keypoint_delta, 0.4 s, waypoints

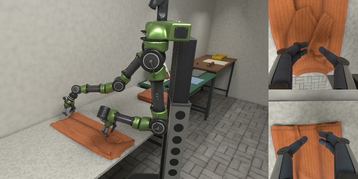R -525 800 1459, -20 94 27, 59 -10 80, 30, tips 0 -24 146, 12 23 147, -12 23 146. L -150 787 1169, -13 97 21, 65 -8 76, 30, tips 0 24 146, 12 -23 146, -12 -23 147. Base. Camera 1670, 1 36 93, 100 -3 0

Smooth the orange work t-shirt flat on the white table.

R506489502504500499499502492t500501500i500501500m500500500 L505495531499506482497500484t500500500i500500500m500500500
